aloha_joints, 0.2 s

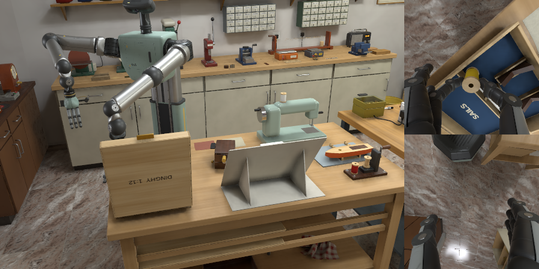R joints 114 59 -128 124 -68 0 106, 423 -303 950, 1 1 -100, 71 71 1, 126, tips 0 -75 145, 23 74 147, 0 74 147, -23 74 147. L joints 83 5 -118 23 -67 23 105, 718 210 867, 5 -3 -100, -98 16 -6, 23, tips 0 21 145, 23 -77 145, 0 -20 146, -23 -79 145. Torso joints 785. Base. Camera 1812 1125 1675, -83 -38 -41, -40 92 -4
[1.451, 0.090, -2.053, 0.397, -1.175, 0.407, 1.838, 0.18, 0.000, 0.021, 0.145, 0.023, -0.077, 0.145, 0.000, -0.020, 0.146, -0.023, -0.079, 0.145, 1.987, 1.026, -2.237, 2.167, -1.186, 0.006, 1.854, 1.00, 0.000, -0.075, 0.145, 0.023, 0.074, 0.147, 0.000, 0.074, 0.147, -0.023, 0.074, 0.147, 0.785, 0.000, 0.000, 0.000]

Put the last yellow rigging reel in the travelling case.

[1.425, 0.064, -2.097, 0.352, -1.147, 0.446, 1.844, 0.07, 0.000, 0.011, 0.142, 0.023, -0.078, 0.145, 0.000, -0.005, 0.141, -0.023, -0.080, 0.145, 1.987, 1.026, -2.237, 2.167, -1.186, 0.006, 1.854, 1.00, 0.000, -0.075, 0.145, 0.023, 0.074, 0.147, 0.000, 0.074, 0.147, -0.023, 0.074, 0.147, 0.785, 0.000, 0.000, 0.000]
